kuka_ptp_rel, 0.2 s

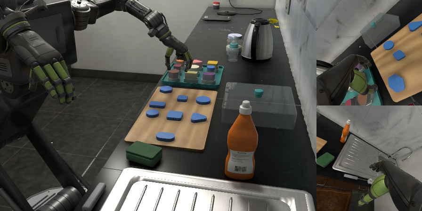R joints 77 67 -40 114 75 -99 37, 451 -330 290, 0 0 -100, 100 0 0, 96, tips 15 -12 123, 21 106 124, 4 106 125, -13 107 122, -28 104 102. L joints 68 98 -78 127 56 -57 56, 385 429 97, 0 1 -100, -96 -27 0, 59, tips 15 -10 124, 24 -84 125, 6 -84 125, -10 -40 66, -21 -38 59. Torso joints 388. Base. Camera 1033 -844 602, -46 78 -43, 87 50 -1

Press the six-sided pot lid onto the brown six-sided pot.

L: PTP_REL {A1 -1.60, A2 -1.75, A3 -0.95, A4 6.85, A5 -6.43, A6 -3.83, A7 9.16}
